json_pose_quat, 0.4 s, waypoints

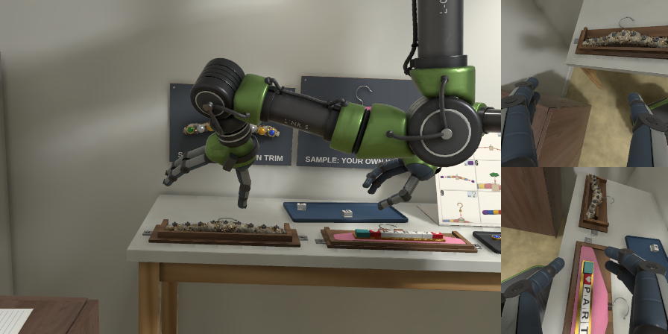R 317 -55 126, 52 53 -67, 83 -48 27, 59, tips 0 -39 145, 12 38 146, -12 38 146. L 415 339 169, 65 -2 -76, -45 -82 -36, 126, tips 0 75 145, 12 -74 147, -12 -74 147. Base. Camera -402 922 422, 75 -63 -20, -64 -77 4
{"right": {"position": [0.317, -0.055, 0.126], "rotation": [0.084, -0.762, -0.502, -0.399], "gripper": 0.059, "thumb": [0.000, -0.039, 0.145], "index": [0.012, 0.038, 0.146], "middle": [-0.012, 0.038, 0.146]}, "left": {"position": [0.415, 0.339, 0.169], "rotation": [0.093, -0.894, 0.288, -0.332], "gripper": 0.126, "thumb": [0.000, 0.075, 0.145], "index": [0.012, -0.074, 0.147], "middle": [-0.012, -0.074, 0.147]}, "base": [0.000, 0.000, 0.000]}

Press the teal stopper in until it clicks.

{"right": {"position": [0.306, -0.062, 0.149], "rotation": [0.085, -0.762, -0.502, -0.400], "gripper": 0.060}, "left": {"position": [0.414, 0.339, 0.169]}}
